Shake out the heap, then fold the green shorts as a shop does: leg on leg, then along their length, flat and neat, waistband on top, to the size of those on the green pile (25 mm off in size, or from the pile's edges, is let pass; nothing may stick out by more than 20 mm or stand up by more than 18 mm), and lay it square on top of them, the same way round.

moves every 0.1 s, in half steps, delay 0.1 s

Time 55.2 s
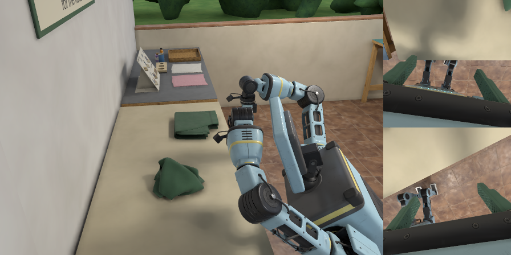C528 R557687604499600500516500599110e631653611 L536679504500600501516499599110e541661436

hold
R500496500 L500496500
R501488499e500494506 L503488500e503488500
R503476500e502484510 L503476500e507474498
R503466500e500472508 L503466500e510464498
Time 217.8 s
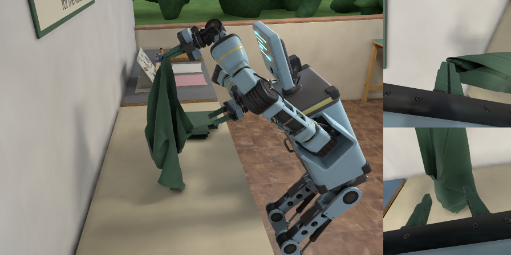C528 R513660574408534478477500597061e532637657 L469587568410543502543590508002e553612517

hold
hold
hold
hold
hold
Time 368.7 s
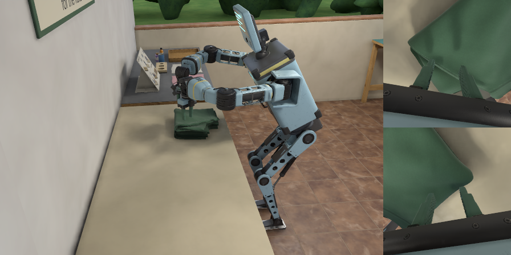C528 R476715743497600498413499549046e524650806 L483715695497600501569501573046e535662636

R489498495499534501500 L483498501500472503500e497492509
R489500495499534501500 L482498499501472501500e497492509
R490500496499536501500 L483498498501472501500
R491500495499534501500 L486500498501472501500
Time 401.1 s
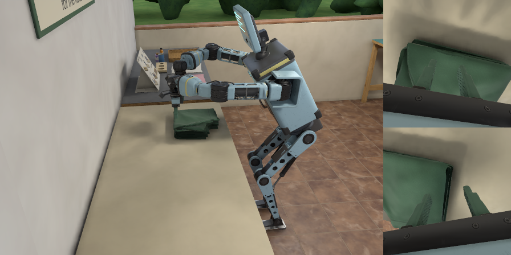C528 R472709755497597476455520587061e528650823 L466716707497600500494500600040e529661660

R521484533483470503506 L497500533
R519492526482474505500 L498504523
R518504519483478506505 L500512511
R515506514483480509500 L499512507
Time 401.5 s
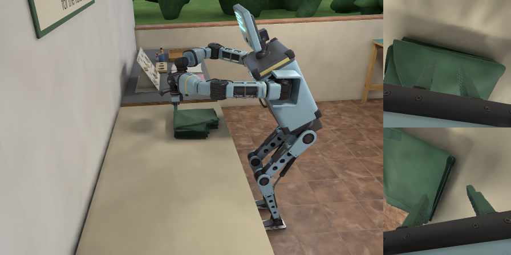C528 R477706762501593464436529571072e533653835 L466716714497600500494500600040e529661666

R515506514483480509506 L499512507
R516506515482480508500 L499512507
R517508516482480508505 L500514506
R516506515483480509500 L500512506
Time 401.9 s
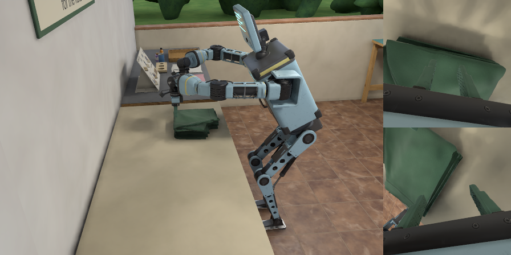C528 R480707765502588452424532556083e537658843 L466719715497600500494500600040e528663668

R516506512483480509506 L497512506
R513508509482482510500 L499512504
R509510508482484513505 L499512501
R507512507482484513500 L499510499
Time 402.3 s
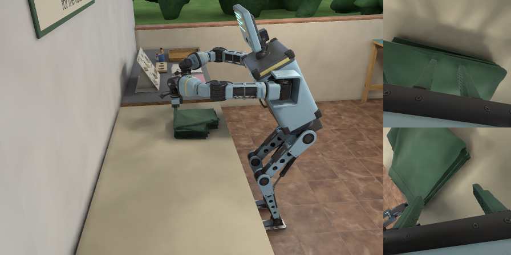C528 R484709768503581441414532539094e542664849 L466721716497600500494500600040e528664670

R507512507482484513506 L500510500
R509512505482484513500 L500510500
R509512505483484515505 L500510500
R509512505483484515500e513516512 L500510500
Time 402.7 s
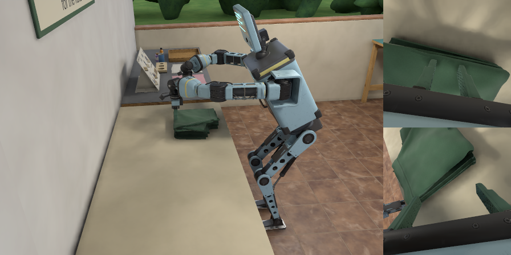C528 R485711770503572431407527524105e546669854 L465724716497600500494500600040e528665670

R509512505482484513500 L500510500500500500497e499498501
R507512504481484515500 L500510500
R507516504481486518500 L499506499
R507518501481488518500 L500510500
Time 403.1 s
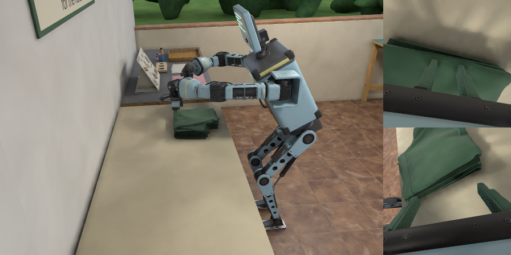C528 R487714771504563422402518509110e549674856 L465726716497600500494500600037e528666670

R507518501481488518500 L500510500
R507518504481488518500 L500512500
R507516504482488516500 L500512500500500500503
R504510501489492509500
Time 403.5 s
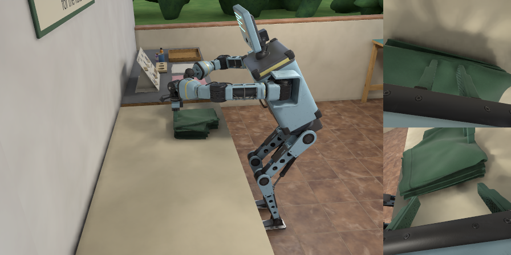C528 R489718772504551414400504498110e553681858 L465727716496600500494500600037e528666670

L501510499
hold
hold
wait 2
L501498499
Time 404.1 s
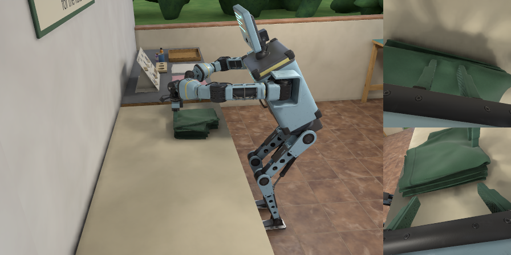C528 R489719772505547412400500494110e553683858 L465727716496600500495500600040e528667670

L503486500
L501478499501498499497
L501470499
L507454498500500500500
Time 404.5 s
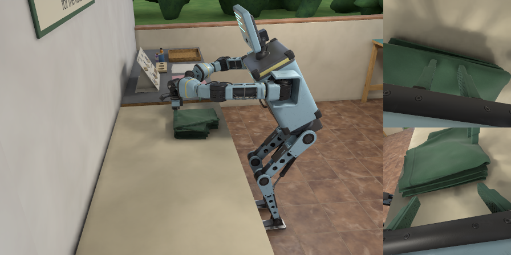C528 R489719772505547412400500494110e553683858 L465724716497600500494500600040e528665669

L518436498499500499510
L537428496500500497512
L554430496500500494522e508456453
L562432495501500493500e509454456
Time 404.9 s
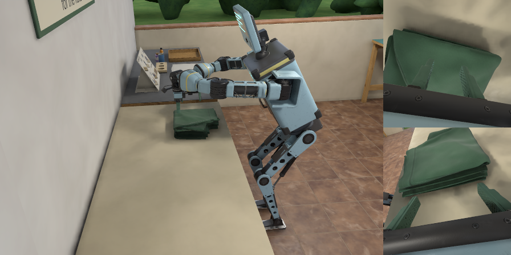C528 R489719772505547412400500494110e553683858 L471710716498600500494500600051e529659664

L565430495500500492511
L565430495500500492500
L564428497501500493510
L564430497501500493500
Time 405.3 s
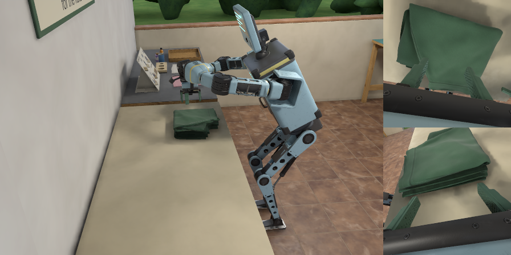C528 R489719772505547412400500494110e553683858 L486694715503600500494500600077e531649655

L565428495500500492510
L564428497500500492500e516460480
L564428497500500492510e518454484
L565430495500500492500e524444484
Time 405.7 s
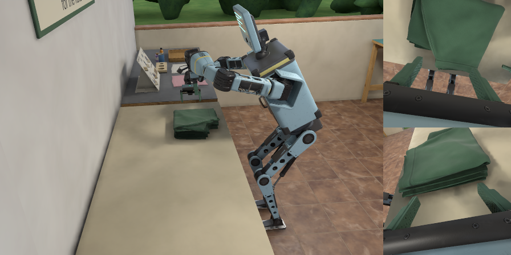C528 R489719772505547412400500494110e553683858 L500678714508600500494500600097e534642650

L564430497501500493510e524446487
L564430497501500493500e524454487
L558434497500500492500e528448491
L535460497e521460498
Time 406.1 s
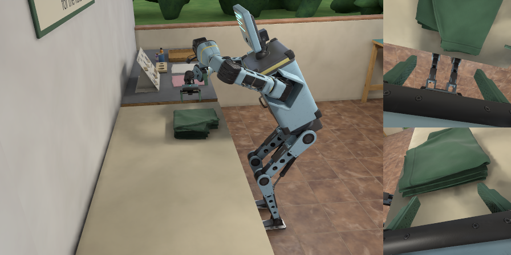C528 R489719772505547412400500494110e553683858 L514663713512599501494500600110e539630646

L511486500
L500500500
hold
hold
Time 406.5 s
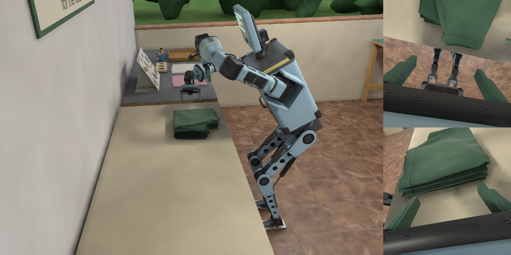C528 R489719772505547412400500494110e553683858 L517659712514599500494500600110e542625645

hold
hold
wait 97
L474520489
L447538478
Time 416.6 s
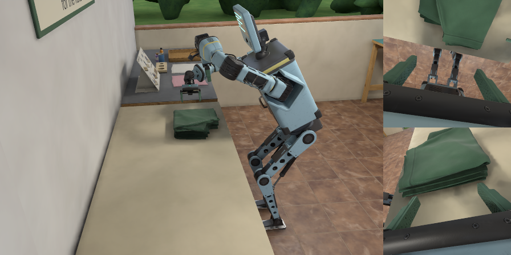C528 R489719772505547412400500494110e553683858 L516660712514599500495500600110e542625645

L435546472
L435546472
L440546474
L445542476e490518505
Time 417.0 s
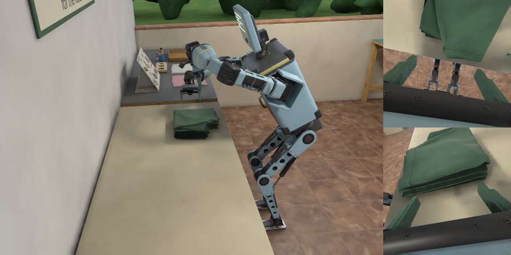C528 R489719772505547412400500494110e553683858 L502670706515599501494500600110e539632645

L464526486e493508507
L487508496
hold
hold
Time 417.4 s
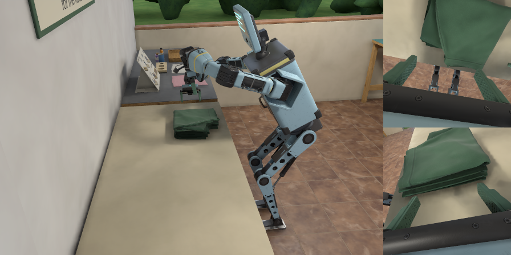C528 R489719772505547412400500494110e553683858 L496675704514599501494500600110e537635646

hold
hold
L493520507499484501491
L486540517497470503483
L484548523497466503500
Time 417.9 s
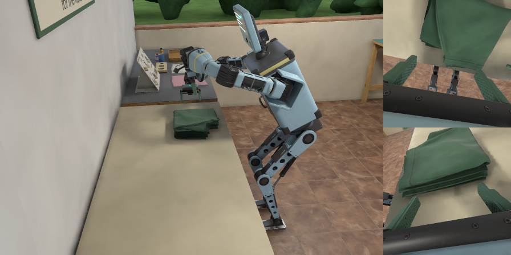C528 R489719772505547412400500494110e553683858 L496676704514599501489501599110e537636646

L485548522499466504489
L485548519499464504500
L484546520497464506491
L484546520497466506500e492508517
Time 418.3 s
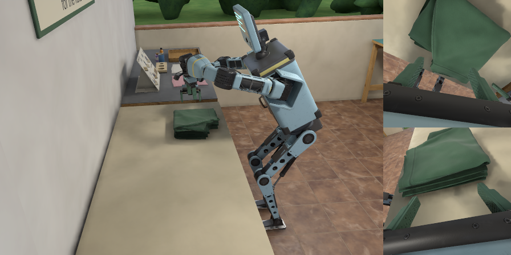C528 R489719772505547412400500494110e553683858 L492687709511599502463502593085e535640648

R500500500 L485546522499466504492
L484546520497466503500
L484548520496466504491
L484546520497464506500
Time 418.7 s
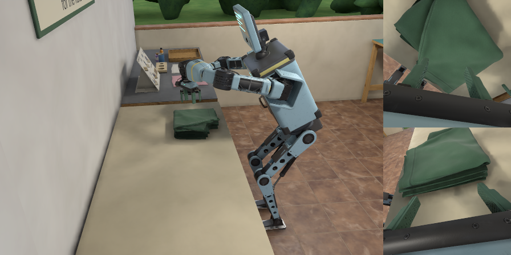C528 R489719772505547412400500494110e553683858 L488697714507600502440503580068e533643653

L486544520499464504491
L485546519499466504500
L484546520497466506492
L485546519497466506500e492514526
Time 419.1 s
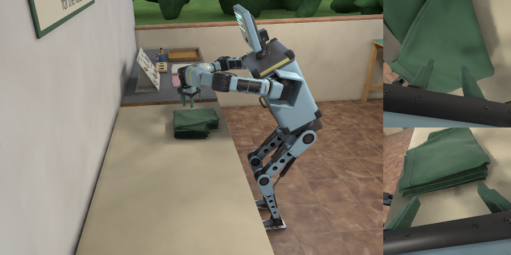C528 R489719772505547412400500494110e553683858 L485707718504600502420502561050e531647657

L486544517499468504500e492514529
L492542512499480501500
L497540506
L499538499
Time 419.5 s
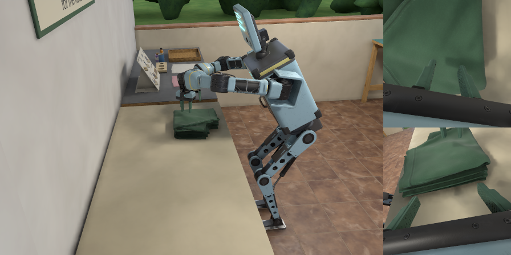C528 R489719772505547412400500494110e553682857 L482717722501600501409501542042e530651663

L501534499
L500526500
L500516500
L500512500
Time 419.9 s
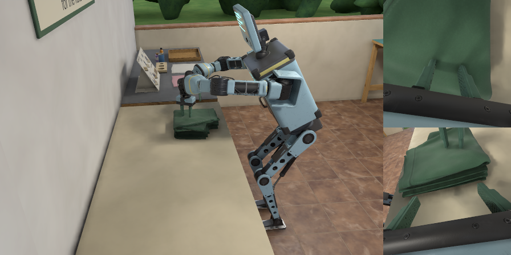C528 R489719772505547412400500494110e553683857 L482724722501600500409501542042e529656663

L500512500
L500514500
L500516500
hold
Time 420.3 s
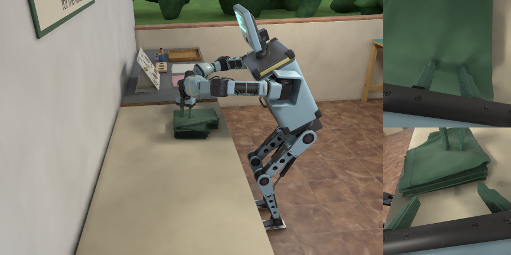C528 R490719772505547412400500494110e553682857 L482726722500600501409500542042e529657663

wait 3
L501514499
hold
hold
L500492500499500499500
L498470496499500499490e503480497
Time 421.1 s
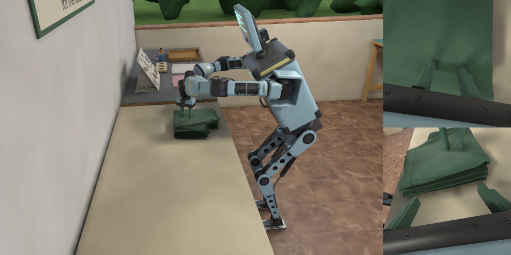C528 R490719772505547412400500494110e553683857 L482726722500600501409500542042e529657663

L494450480e505468486
L489444459500498500490e506466473
L487460441500488500494
L489484427500478500487
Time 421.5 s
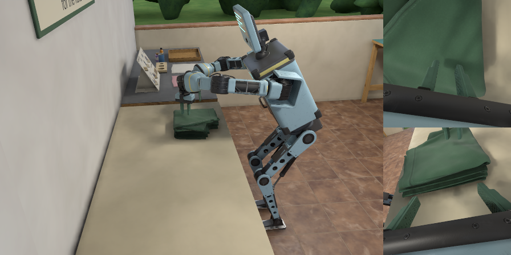C528 R489719772505547412400500494110e553683858 L481717718500600500409500541031e530651659

L491492422500474500500
L488492420500472500493
L489492421499472499500e514490456
L491492428499476499500
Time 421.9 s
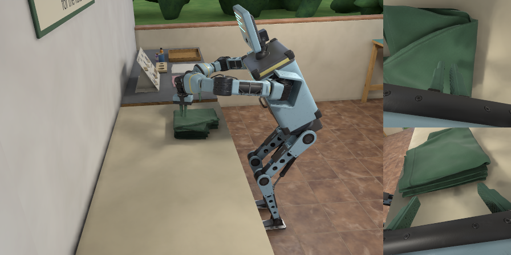C528 R489719772505547412400500494110e553683858 L478714698500600501402500521011e534649644

L494496456500486500500
hold
hold
hold
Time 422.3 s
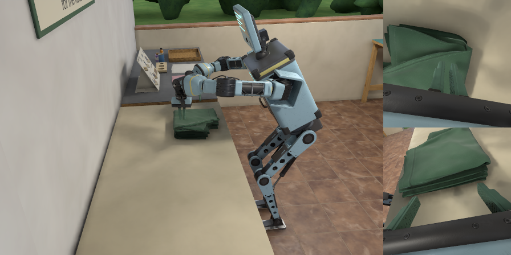C528 R489719772505547412400500494110e553683858 L477713690500600501401500512011e535648641

L515526470500512506522
L528550444502524510500
L523546455502518507500
L508528483
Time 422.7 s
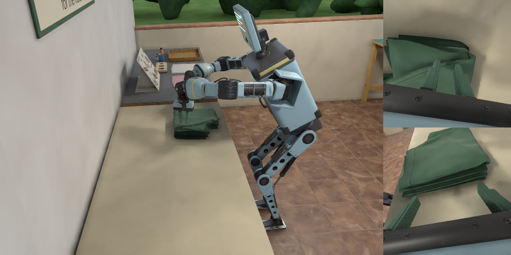C528 R489719772505547412400500494110e553683858 L480719685496600501402496521033e538650633

L501522499500502500500
L499522499
L500518497
L501514499
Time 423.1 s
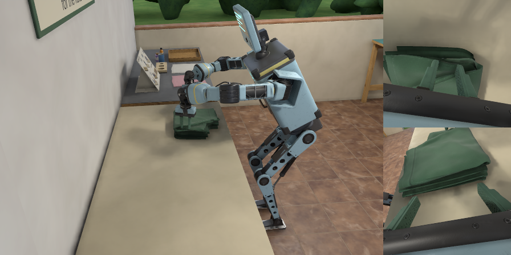C528 R489719772505547412400500494110e553683858 L481725682495600501403495524033e539653630

L500514500
L500512500e499502501
L500512500e500502500
L500512500e500504500
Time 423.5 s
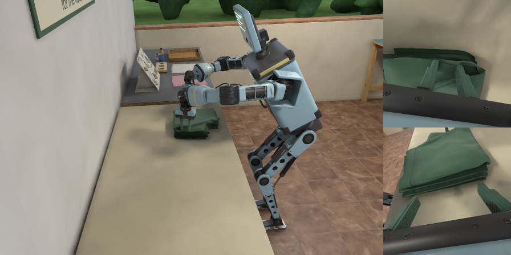C528 R489719772505547412400500494110e553683858 L481727682495600501403495524033e538654631

L500512500e500504500
Le500504500
hold
hold
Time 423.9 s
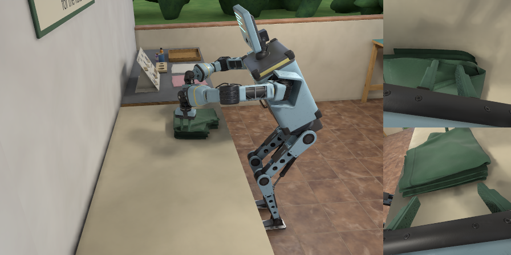C528 R490719772505547412400500494110e553683858 L481728682495600501403495524033e538654631

hold
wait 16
L501490499
L500470500500498500497
L495464506500488500500
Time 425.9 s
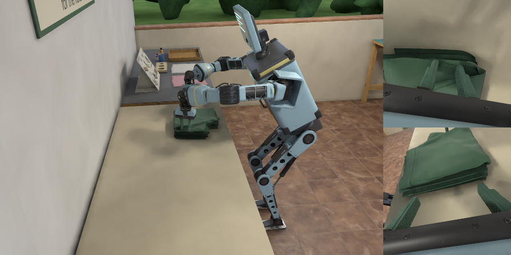C528 R489719772505547412400500494110e553683858 L481727682496600501403496524033e538654631

L490472510500480497495
L488480513498476496500e491486524
L488484513498474496500e489486526
L488492513500476497500
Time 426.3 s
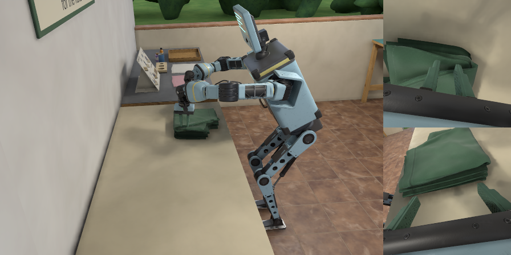C528 R489719772505547412400500494110e553683858 L479720684497600501401497511027e537651634

L489502512500476497495
L488506513500476497500
L489508512501476499500
L493514507500486500500
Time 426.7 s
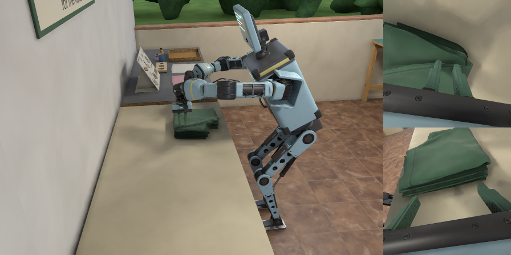C528 R489719772505547412400500494110e553683858 L477720687500600500400500492022e535651639

L496518502
L499520499
L499520499
L500516500500500500500
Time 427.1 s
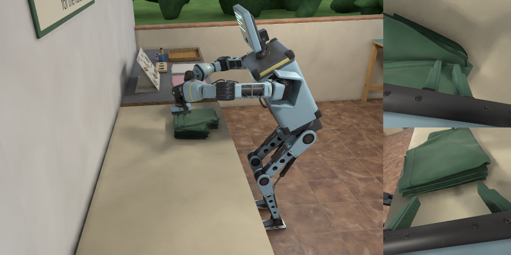C528 R489719772505547412400500494110e553683858 L475723687500600500401500486022e534653640

L500512500
L500510500
L500512500
L500512500
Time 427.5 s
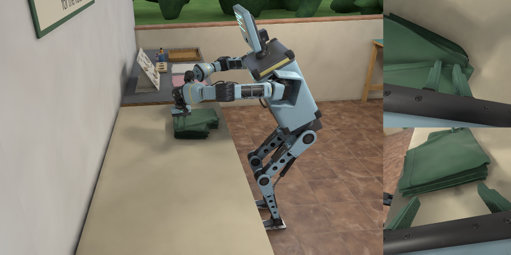C528 R489719772505547412400500494110e553683858 L475726687500600500401500486022e534655640

L501512499
hold
hold
hold
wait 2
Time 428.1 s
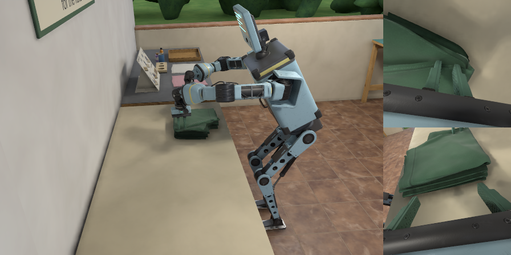C528 R490719772505547412400500494110e553683858 L475727687500600501401500486022e534656640

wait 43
L500488500
L501468501e504478498
L500462506500510500500e500476506
L497468509500518500503e499486507
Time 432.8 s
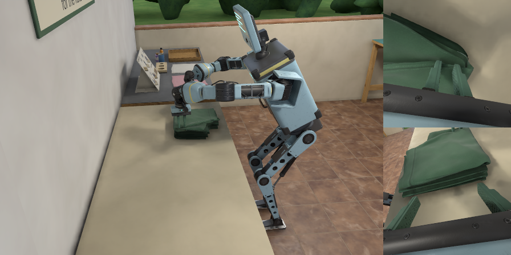C528 R489719772505547412400500494110e553683858 L475724688500600501401500486022e534653640

L495470511500522500503e498484511
L498478514499524499500e498488511
L495478520499528501500
L498496526499532501500
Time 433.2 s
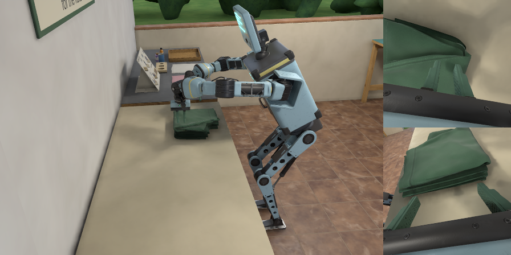C528 R489719772505547412400500494110e553683858 L475717690500600500400500502025e534650642

L495502528499534501500
L494500530499536501500
L497500530500536500500
L497500527500534500500
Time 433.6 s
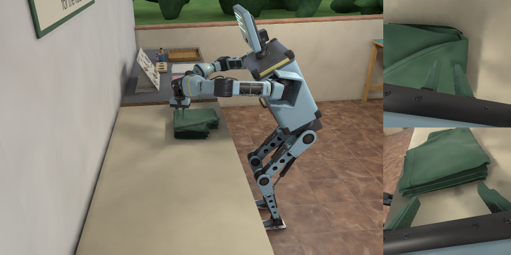C528 R489719772505547412400500494110e553683858 L474716696499600499404499528025e532651647

L495500528499534501500
L495500531500534503503
L495500528500534503500
L495500528499534501500e495500526
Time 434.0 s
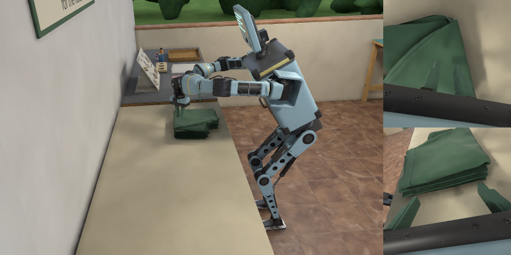C528 R489719772505547412400500494110e553683858 L473716702498600499414498552028e531652652

L497500530499534501500e495500526
L497502530499534501500e495502526
L497502530499534501500e498502523
L495498528499536501500
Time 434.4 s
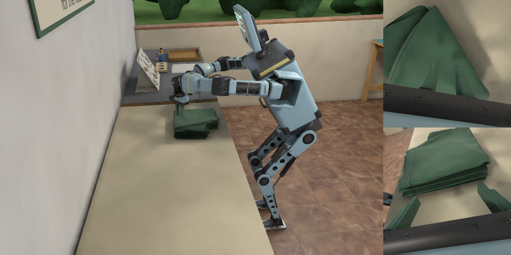C528 R489719772505547412400500494110e553683858 L472716709496600499431498572028e530653657

L495500528499536501500
L495500528499534501503
L497500530499534501500
L497500530499534501500
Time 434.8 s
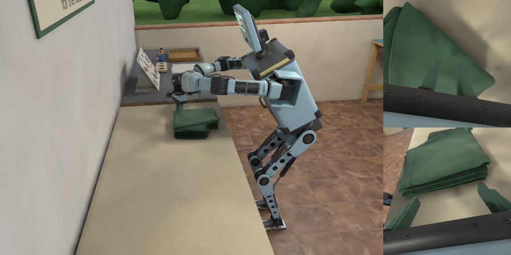C528 R489719772505547412400500494110e553683858 L471716715495600499453498588031e529654663

L497500530499534501500
L495500528499534501500
L495500528500534503500
L495500528500534503500
